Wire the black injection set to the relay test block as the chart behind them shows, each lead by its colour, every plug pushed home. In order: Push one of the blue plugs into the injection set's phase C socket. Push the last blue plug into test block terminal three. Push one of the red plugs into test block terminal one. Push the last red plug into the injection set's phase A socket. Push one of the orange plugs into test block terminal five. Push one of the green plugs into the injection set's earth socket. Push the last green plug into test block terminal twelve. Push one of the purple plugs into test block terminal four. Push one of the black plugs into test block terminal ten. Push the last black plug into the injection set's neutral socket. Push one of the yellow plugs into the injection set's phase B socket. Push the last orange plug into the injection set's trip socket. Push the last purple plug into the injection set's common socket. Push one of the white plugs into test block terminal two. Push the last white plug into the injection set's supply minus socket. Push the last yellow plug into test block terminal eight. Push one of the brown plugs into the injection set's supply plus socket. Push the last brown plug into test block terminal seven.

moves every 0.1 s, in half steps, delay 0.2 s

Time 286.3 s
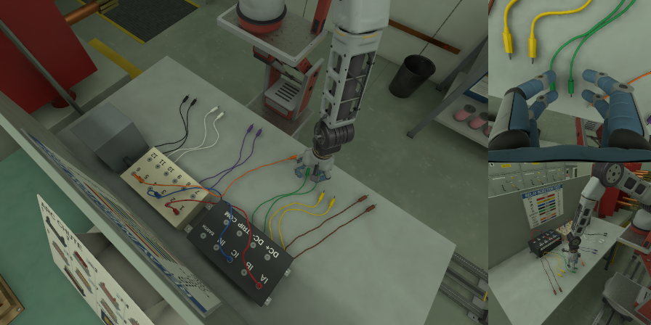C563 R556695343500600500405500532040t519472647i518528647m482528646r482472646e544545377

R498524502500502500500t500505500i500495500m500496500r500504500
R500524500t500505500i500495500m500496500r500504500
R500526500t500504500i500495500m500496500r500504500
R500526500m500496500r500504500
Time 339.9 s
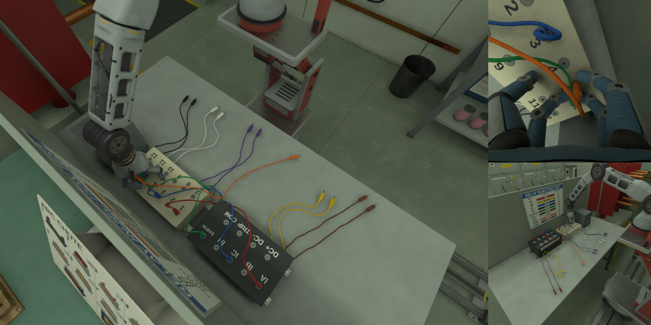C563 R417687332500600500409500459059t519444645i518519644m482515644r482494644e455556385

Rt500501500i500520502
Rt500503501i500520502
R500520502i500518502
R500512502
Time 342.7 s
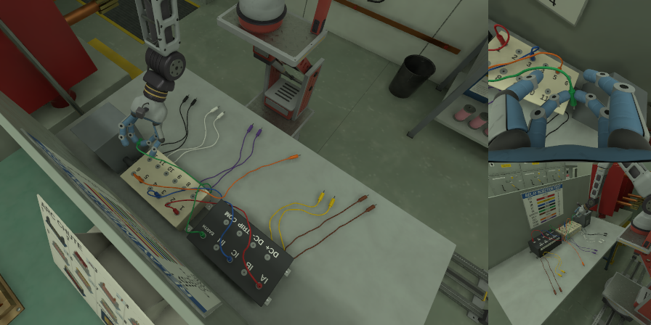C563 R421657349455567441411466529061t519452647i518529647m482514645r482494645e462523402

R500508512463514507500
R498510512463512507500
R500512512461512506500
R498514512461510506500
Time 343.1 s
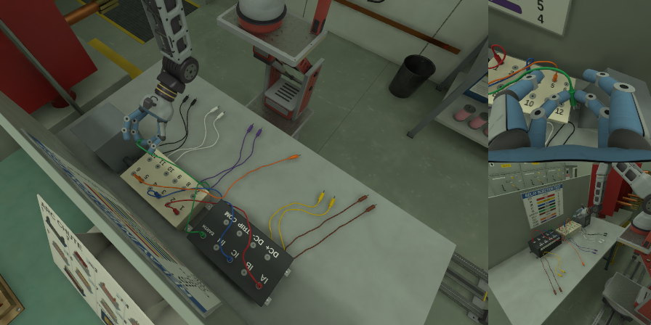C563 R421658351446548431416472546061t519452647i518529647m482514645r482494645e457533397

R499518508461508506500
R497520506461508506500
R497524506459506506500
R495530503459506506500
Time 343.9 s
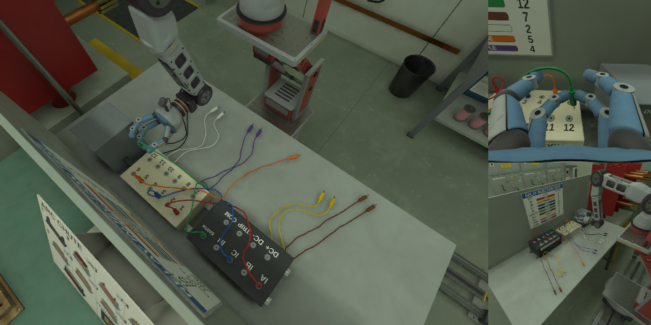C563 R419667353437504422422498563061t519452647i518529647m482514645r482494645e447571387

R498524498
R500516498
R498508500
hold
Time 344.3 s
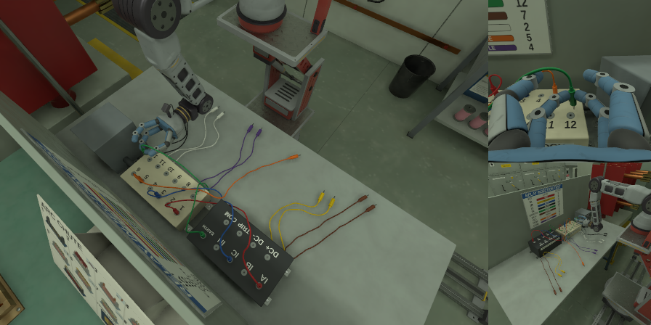C563 R419672353437500422422500563061t519452647i518529647m482514645r482494645e446579386

R500502500
hold
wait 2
R500502498497500495500
R503506496490500486500
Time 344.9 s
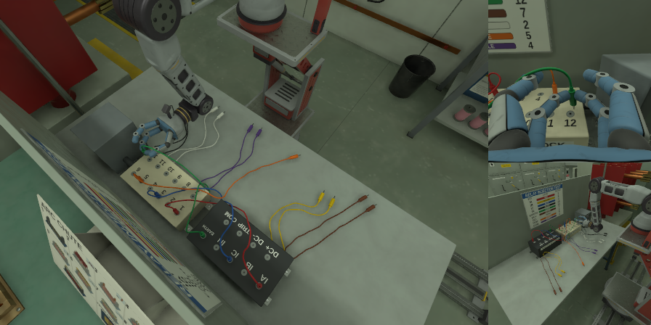C563 R419672353437500422422500563061t519452647i518529647m482514645r482494645e446580386

R503510496488500486500
R502512498
R500512500498500498500
R500510500
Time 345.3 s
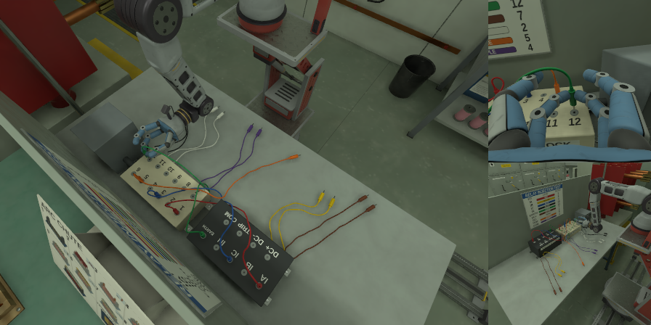C563 R419674352437500422423509563061t519452647i518529647m482514645r482494645e447581385

R500512500
R500512500
R500512500
R502512502
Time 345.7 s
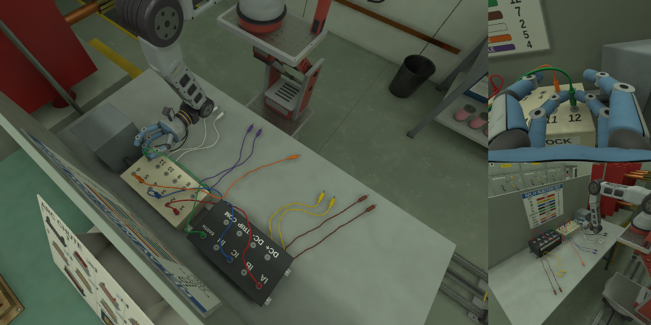C563 R419676352437500422423510563061t519452647i518529647m482514645r482494645e447584385

R502514502
R502516502
R502516502
R502518502
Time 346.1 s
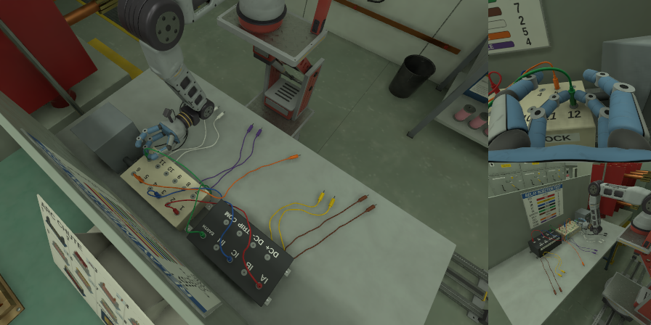C563 R419678353437499422423510563061t519452647i518529647m482514645r482494645e447586385

R502520502
R499514496
R499508496
hold
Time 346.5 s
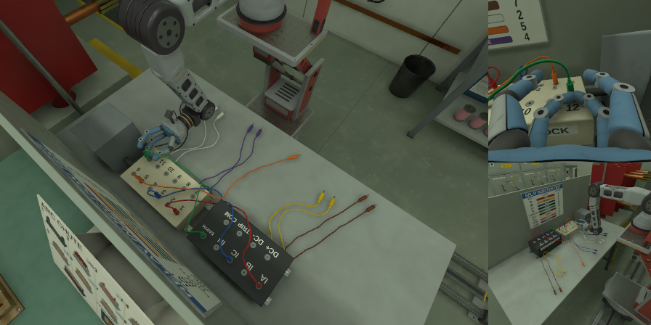C563 R420681354437500422423509563061t519452647i518529647m482511643r482503640e447588385

hold
R499500494
R500500500500500500500
hold
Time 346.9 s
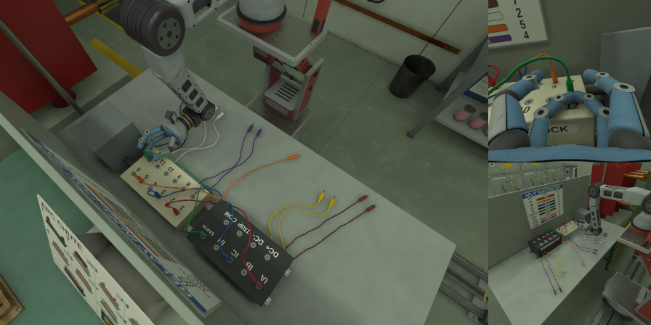C563 R420682354437500422423509563061t519452647i518529647m482511644r482503640e447589385

hold
hold
hold
R502498500t499501499i500499500m500467478r500528477
R504496503502500502500t499504499i500496500m500507503r500489503
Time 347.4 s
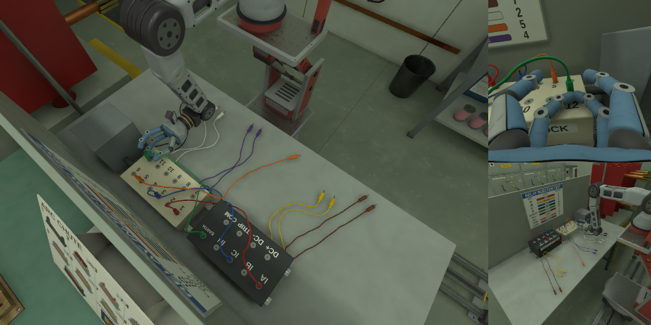C563 R420682354437500423423509563061t519452647i518529647m482511644r482503640e447589385

R503492505503500505500t499507499i500495500r500476506
R502490502505500507500t500509500i500495500m500508503
R500488500505500507500t500511500i500495500
R500490498505500507500t500511500i500495500r500494501
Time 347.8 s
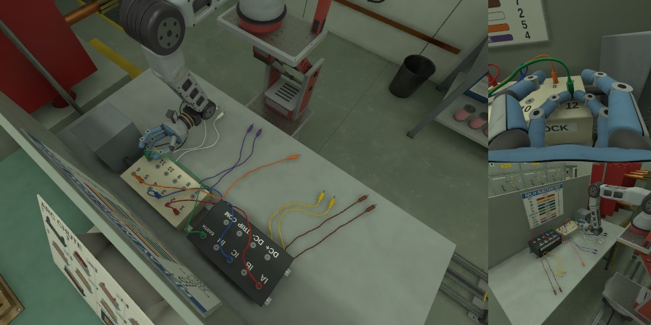C563 R420681354437500422423506563050t518459646i518525647m482517646r482485645e447588385

R501492496505500507500t500511500i500496500r500499500
R499496496t500511500
R495498495t500511500
R493498493t500507498i500487496m500489496r500513496
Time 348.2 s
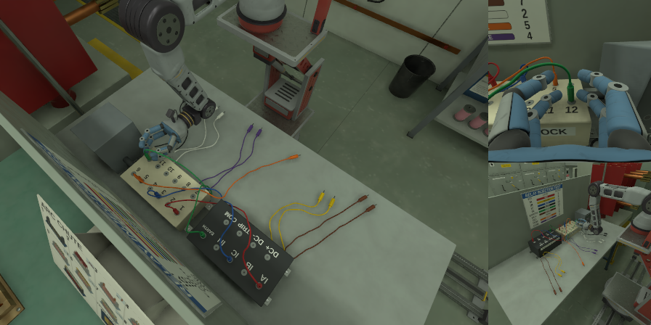C563 R420679354437500422422500563031t518473647i518520647m482519647r482479646e447586385

R493500491t500501500i500499500m500501500r500500501
R495500493t500501501i500502501r500499501
R497500495t500508498i500491497m500490497r500508497
Rt500502500i500503500m500502500r500498500
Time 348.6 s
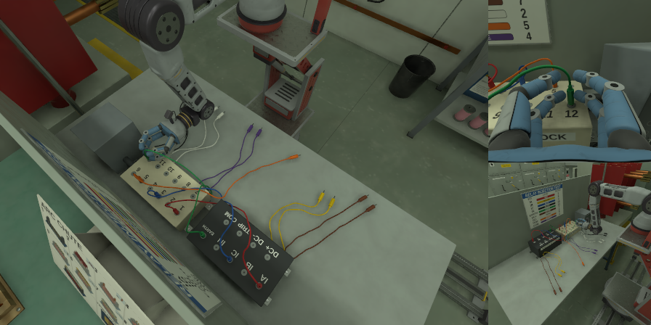C563 R419679352437500422422500563021t518479646i518516646m482517646r482483646e447586385

Ri500504501m500503501r500497501
Rm500506501r500493502
Rr500497501
hold
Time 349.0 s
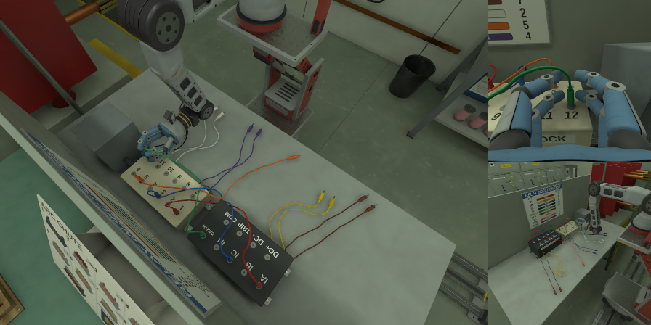C563 R419679352437500422422500563021t518481646i518518646m482518646r482482646e447586385

hold
Rt500503500i500496500m500497500r500503500
Rt500504500i500495500m500496500r500505500
Rt500504500i500495500m500496500
Rt500504500i500495500m500496500r500505500
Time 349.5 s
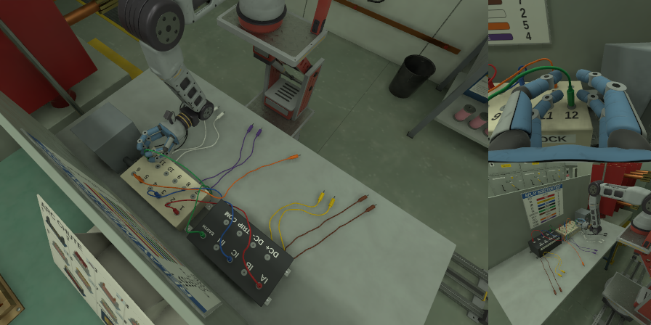C563 R419679352437500422422500563017t518483646i518516647m482518646r482483647e447586385

Rt500504500i500495500m500496500r500505500
Rt500504500i500495500m500495500r500505500
Rt500504500i500494500m500501500r500505500
Rt500504501i500494500m500501500r500500499
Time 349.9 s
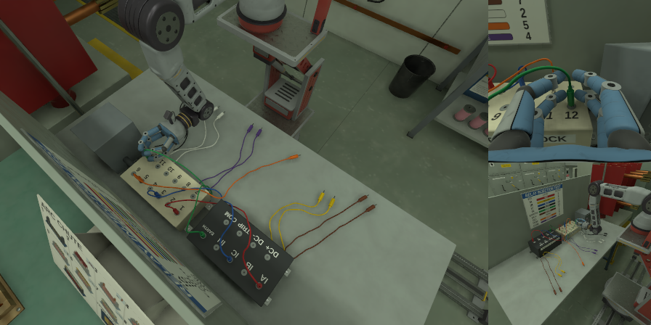C563 R419679352437500422422500563006t518488646i518511647m482514647r482488647e447586385

Rt500504500i500494499r500500499
Rt500506499i500493499
Rt500507499i500492499
Rt500503499i500497498m500498499
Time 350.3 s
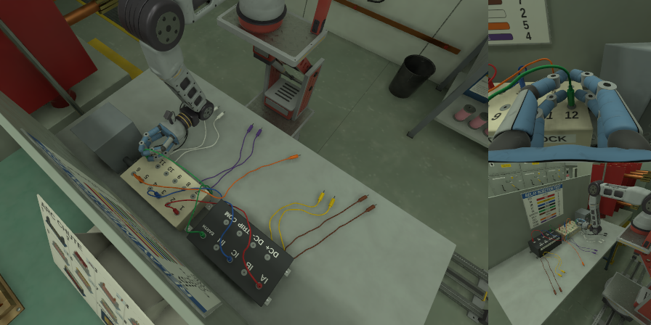C563 R419679352437500422422500563001t518491648i518508648m482516647r482488647e447586385

Rt500516492i500477488m500479491r500520491
Rt500529482i500460471m500462477r500537477
Rt500537474i500450457m500453465r500546464
Rt500536474
R500502500
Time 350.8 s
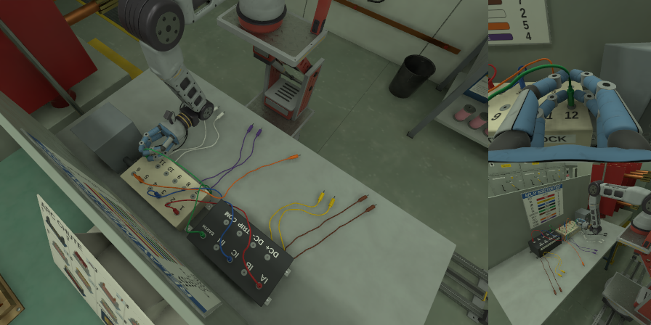C563 R419679352437500422422500563000t518492647i518507647m482513646r482490646e447586385

R498504500i500452459r500544465
R498508500
R500512500
R502516500
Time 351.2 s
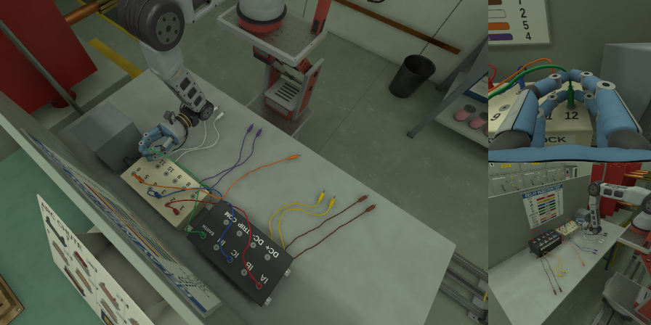C563 R419679352437500422422500563000t518493647i518507647m482512646r482491645e447586385

R502520502
R502522502
R500524502
R500518500
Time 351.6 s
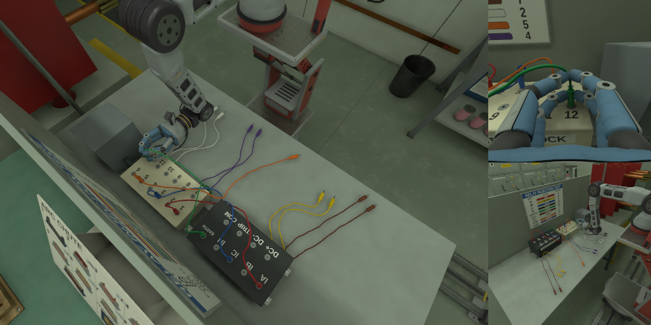C563 R419680352437499422422500563000t518493647i518507647m482512646r482491645e447588385

hold
hold
R500514500t500531479i500456465m500458471r500540471
R500510500t500512491i500478485m500478488r500520488
R500506500t500488499i500509498m500505499r500492500
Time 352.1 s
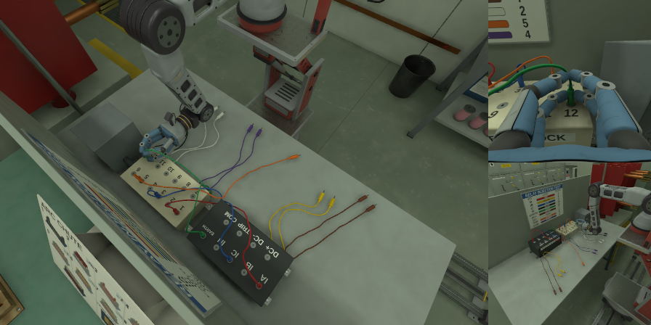C563 R419680352437499423422500563000t518493647i518507647m482512646r482491645e447588385

R500504500t500480500i500521500m500515501r500482501
R502502502t500478501i500524500m500517501r500480501
R507498507t500487501i500517501r500485501
R517496521t500497500i500506500m500505500r500495500
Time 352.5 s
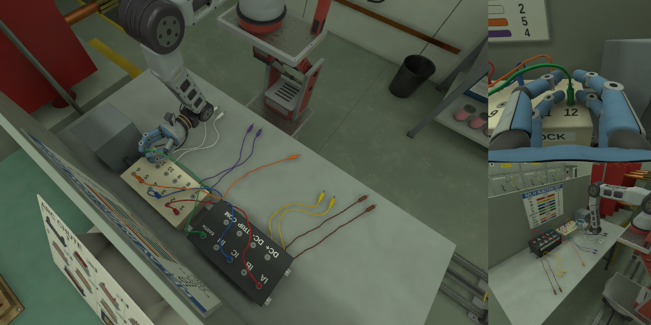C563 R419681352437500422422500563024t518478646i518518646m482520646r482480646e447588385

R531494535502498498500
R547482553507498491500t500502500i500499500m500499500
R557472563514500484500
R560468559520500477500
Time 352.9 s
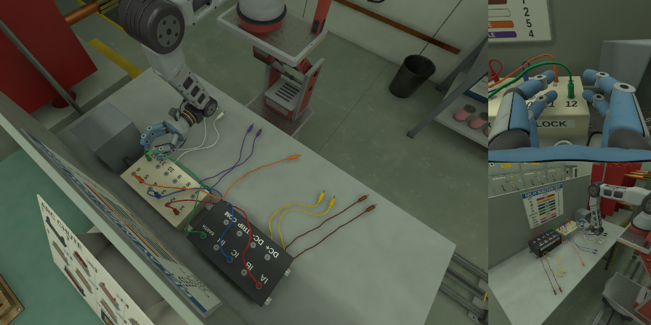C563 R423680357438502422422500563041t518471646i518529646m482529646r482471646e447588385

R554468548522498471500
R551470538523498469500
R550472532524498471500
R547476521524496471500
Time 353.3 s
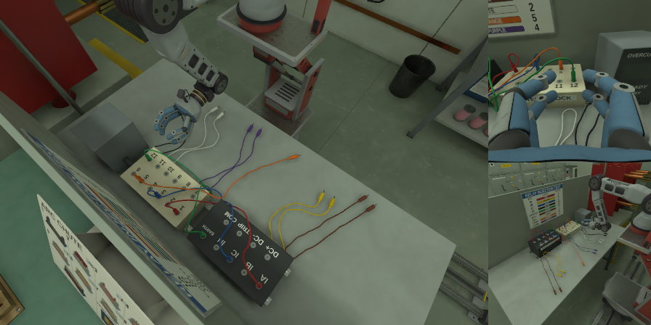C563 R436673370441527424422506562040t518472646i518528646m482528646r482471646e449570385

R540478514524496471500
R531482494526498472500
R523484479528498472500
R528486478528496472500
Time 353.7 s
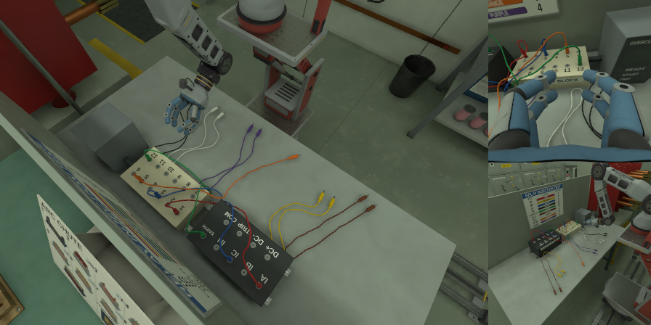C563 R445669373450551430422510562040t518472646i518528646m482528646r482471646e456549387

R536488487528496472500
R549492497528496474500
R556496502530494474500
R563502509532492474500
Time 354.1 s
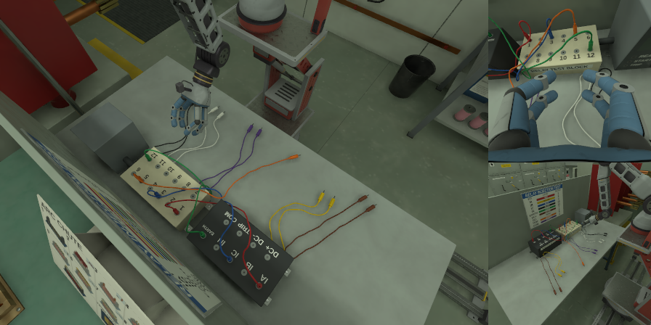C563 R453667370464572441423513563040t518472646i518528646m482528646r482471646e468529393

R568506516532492476500
R575512523531492478500
R581516530533492481500
R584522537533490481500
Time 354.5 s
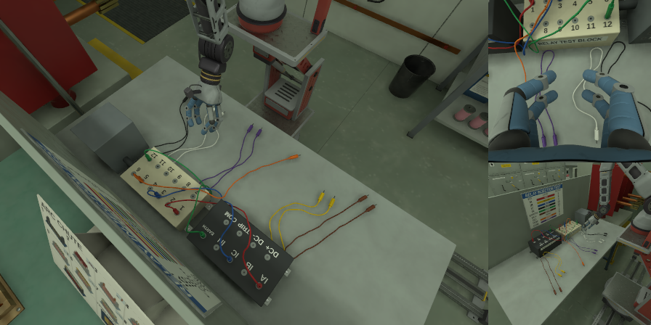C563 R466669373478587455422512561040t518472646i518528646m482528646r482471646e476520396

R585526541533488483500
R584534549533488485500
R584542551532486487500
R577556538532486489500
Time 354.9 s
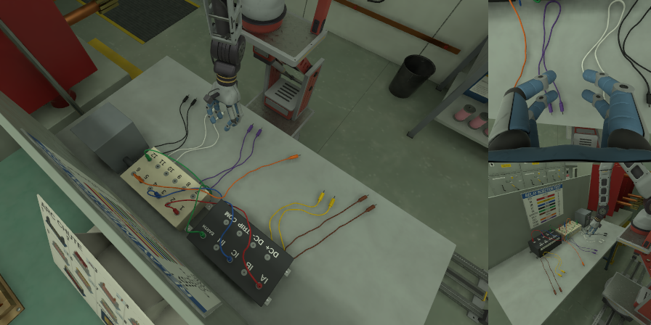C563 R486675384493597479418506557040t518472646i518528646m482528646r482471646e489519392

R569568522531486492500
R551570511523488495500
R532562505510492497500
R514546502502496498500
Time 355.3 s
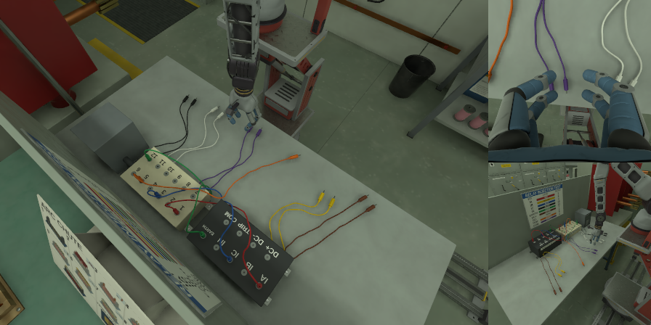C563 R499686390499600498414500550040t518472646i518528646m482528646r482471646e497527383

R506532501
R502516502
R500506500
hold
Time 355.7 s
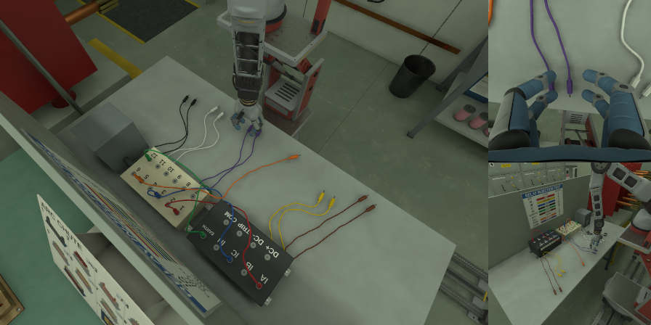C563 R502695391500600500412500548040t518472646i518528646m482528646r482471646e500539376

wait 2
R502510500t500501500i500499500m500499500r500501500
R504518501t500504500i500496500m500496500r500504500
R504524501t500504500r500508500
R502524500t500504500i500496500m500496500r500504500
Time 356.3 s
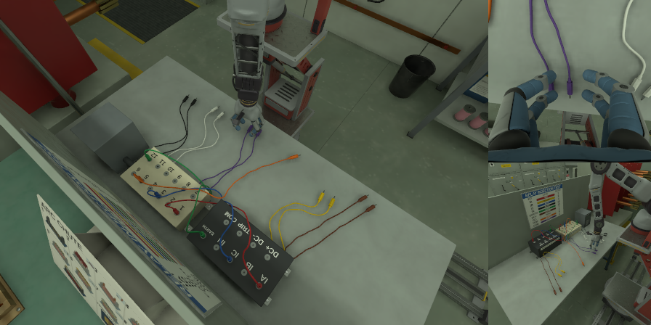C563 R502696391500600500412500548039t518473646i518528646m482528646r482472646e501541374

R500526502t500504500i500496500m500496500r500504500
R500524500t500504500i500496500m500496500r500504500
R500524500i500496500m500496500
R500522500t500508498i500488497m500488497r500512497
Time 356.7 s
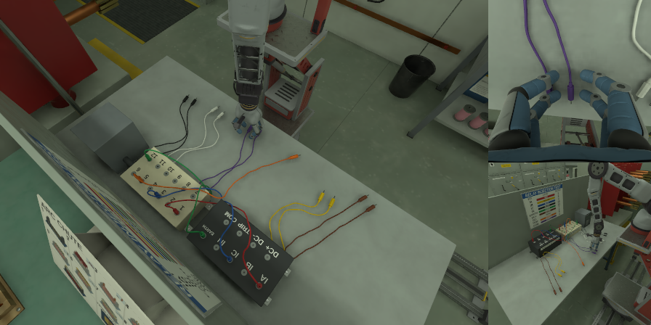C563 R502701391500600500412500548028t518479646i518523646m482523646r482478646e500547372

R500520500t500500501i500500501m500500501r500500501
R500526500t500503499i500496499m500497499r500503499
Rt500508498i500489497m500489497r500511497
Rt500513495i500482493m500483493r500517493
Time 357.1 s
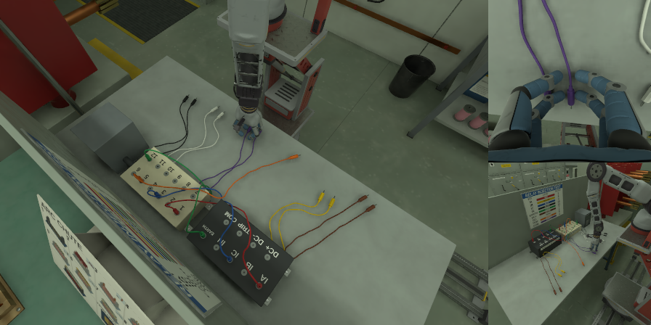C563 R503704391500600500412500548016t518483645i518516645m482516644r482485645e500548371

R498524502t500512496m500484494
Rt500505499i500494498m500489497r500511497
R500520502t500498503i500504502m500498502r500502502
Rt500492504i500512504m500506504r500494504
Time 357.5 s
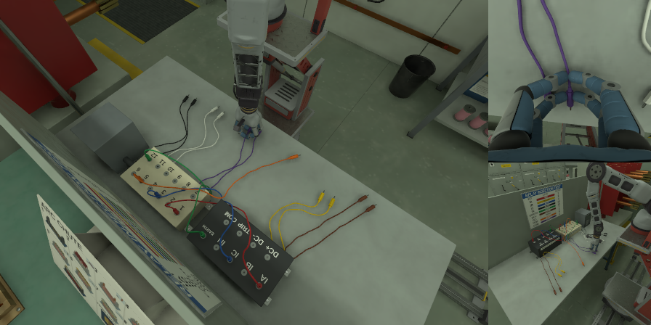C563 R502704391500600500412500548000t518491642i518506642m482512642r482489642e500549371

Rt500493504i500510504m500505504r500495504
Rt500502500i500495498m500491498r500509498
Rt500515493i500477488m500475488r500526488
Rt500525485i500463474m500461474r500539474
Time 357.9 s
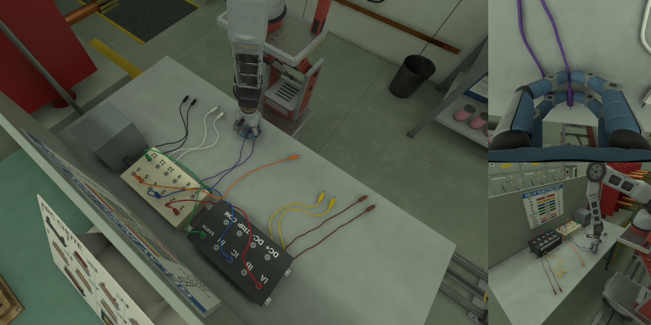C563 R502704391500600500412500548003t518491643i518509643m482512643r482488643e500549371

Rt500525485i500465474m500460474r500540473
R500512502i500466475m500461474r500539474
R498500502
R496482499m500461474
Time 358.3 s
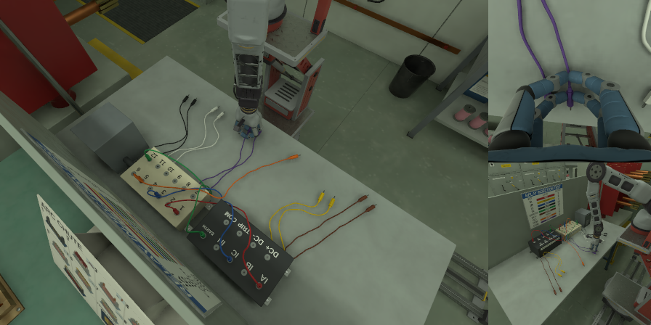C563 R503704391500600500412500548000t518493642i518505642m482511642r482489642e500549371

R492458497500502500500i500465474m500461473r500540472
R481432489498506502500t500525484m500460472r500541471
R466414481494510501500
R453410473485512504500
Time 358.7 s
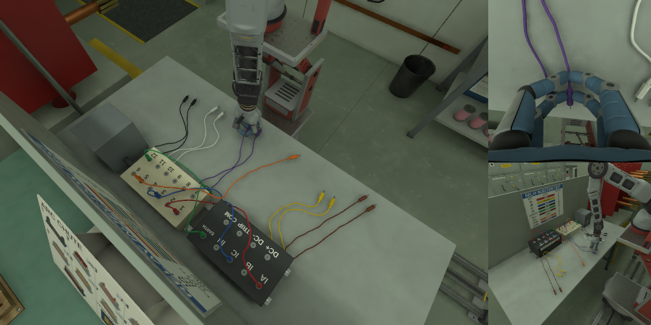C563 R501696390500600499413500550000t518493643i518506642m482510643r482490643e499540375

R442414467477510507500i500464473
R435426460470510510500m500459471r500541470
R431434458466508511500
R430444453466508513500t500526483
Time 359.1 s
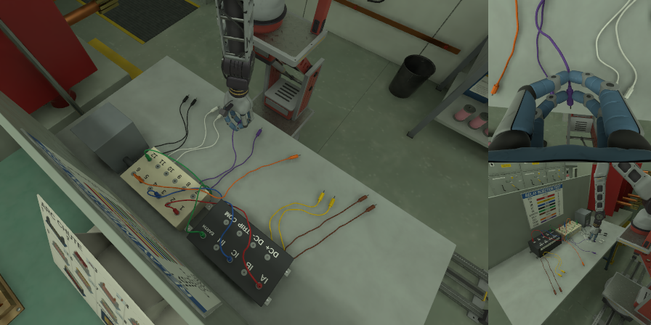C563 R491680384496599487417504555000t518493643i518506643m482511644r482490644e493525385

R430452453465506515500t500524484m500459470r500542470
R430462451465506517500i500464472
R432468454467504517500r500542469
R434472452467504519500
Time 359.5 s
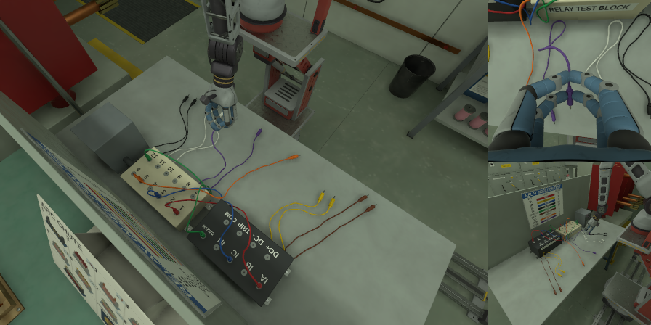C563 R476669373486592464419511557000t519496642i518505643m482510644r482490644e486517395

R437476450467502521500
R437480450467502521500
R437484450468502524500
R440490451470502524500
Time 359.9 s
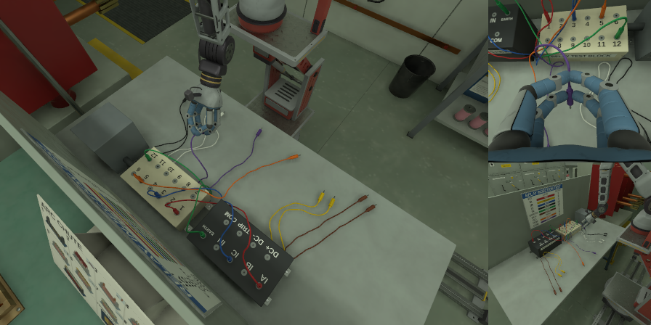C563 R461662361472576442418513556000t519496642i518505643m482510644r482490644e477520396

R443494449472502526500
R444496451472504528500
R446498452474506528500
R446502452474506528500
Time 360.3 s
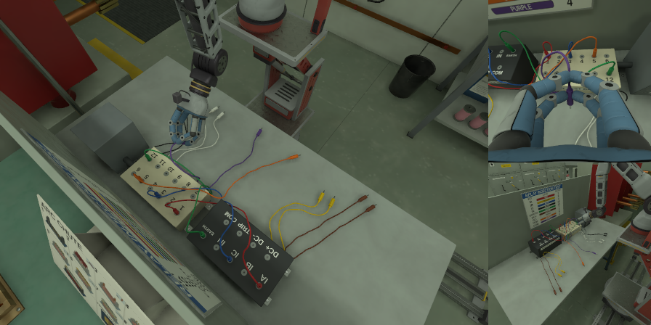C563 R448660350459557428417510555000t519496642i518505643m482510644r482490644e472530390

R449508450474506528500
R449514450474506528500m500458469r500542469
R451516450474508528500
R463514462479506521500
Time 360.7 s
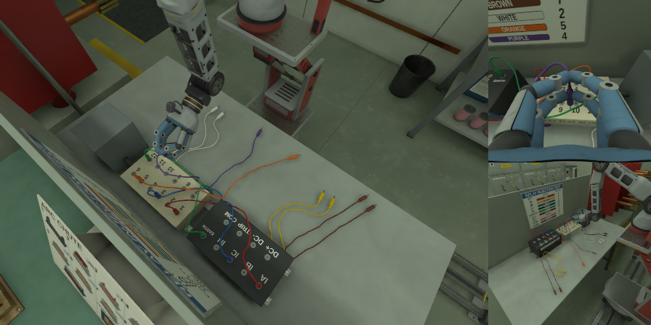C563 R437661339447533422418504557000t519496642i518505643m482510644r482490644e468545383

hold
hold
hold
R500502500
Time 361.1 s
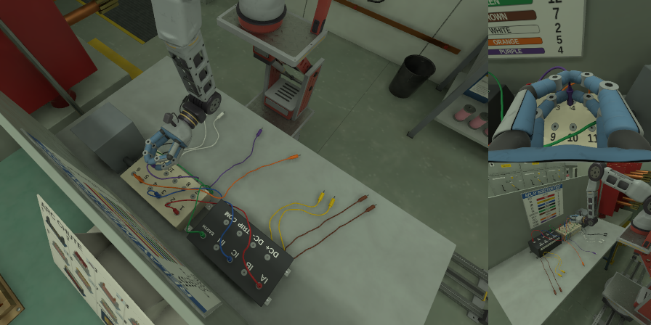C563 R432662335443521421419502559000t519496642i518505643m482511644r482490644e466554379

R500500500
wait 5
R493486493493502507500
R482476483486504512500
R472496470481506517500
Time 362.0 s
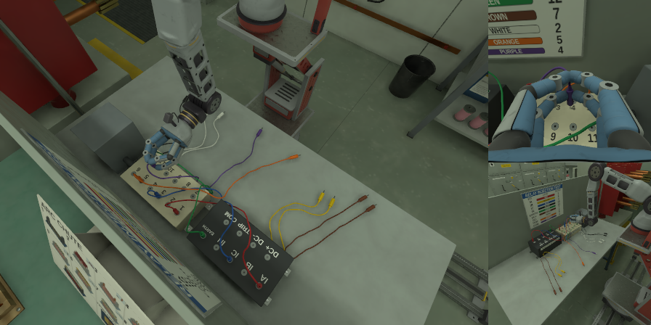C563 R432662334442521421419502559000t519496642i518505643m482511644r482490644e466555379

R465524461481506519500
R473550466486506514500
R483556481491504507500
R493548491
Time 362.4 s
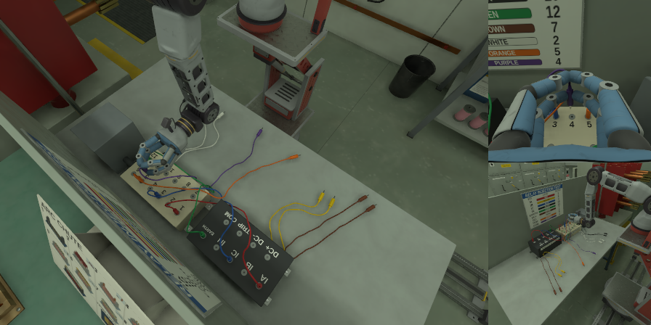C563 R427661329439505421421500562000t518496642i518505643m482511644r482490644e465563377

R495534495
R498520498
R498512498
R500506500500500502500
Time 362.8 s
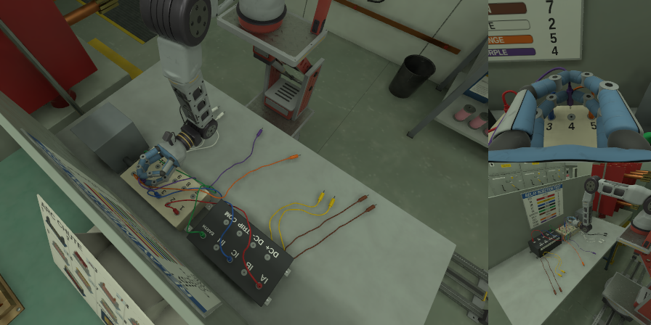C563 R424671326437500422422500563000t518496642i518505643m482511644r482490644e464577375

R500502500
R500500500500500500500
hold
hold
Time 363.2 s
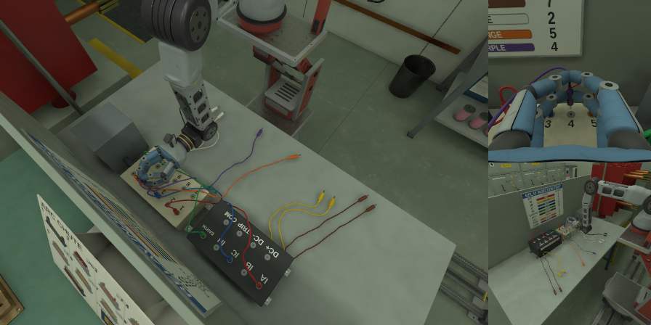C563 R424672326437500422422500563000t518496642i518505643m482511644r482490644e464578375

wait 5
R500502500
R498506500
R498510500
R498512500
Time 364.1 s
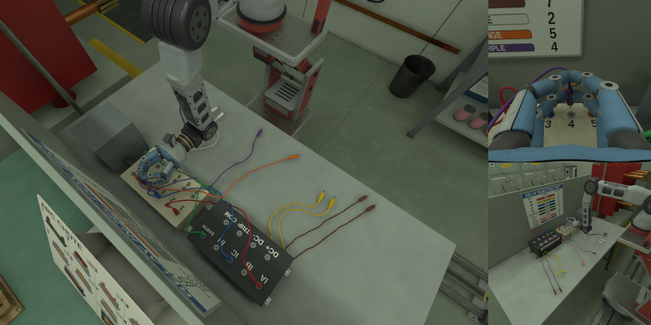C563 R424673326437500422422500563000t519496642i518505643m482511644r482490644e464578375

R500512500
R500512500
R500512500
R500512500
